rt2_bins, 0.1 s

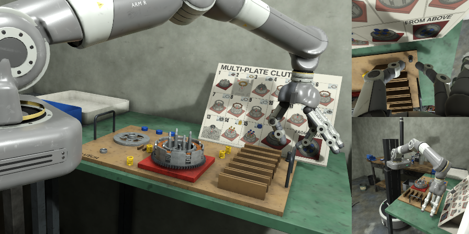R 800 -119 79, 0 -1 -100, 23 -97 1, 26, tips 0 -26 176, 30 125 157, 0 23 178, -30 124 157. Camera -69 -545 360, 66 71 -25, 74 -66 7

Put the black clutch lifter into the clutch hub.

0 128 127 124 128 128 128 212 128 128 128 128 128 128 128 128 128 128 128 128
